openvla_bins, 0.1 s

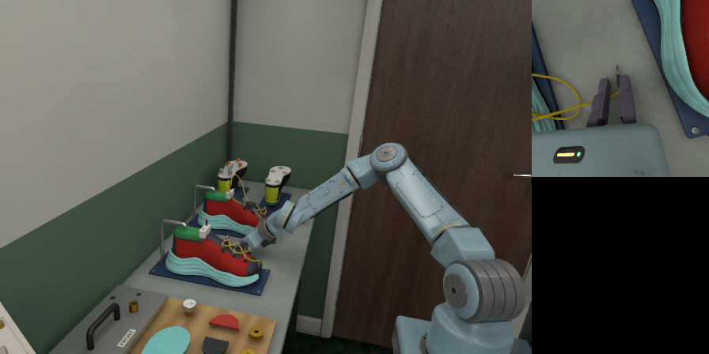R -68 210 1225, -72 47 51, 42 -29 86, 14. Camera 630, 7 -94 -33

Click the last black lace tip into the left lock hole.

127 131 129 128 128 128 50
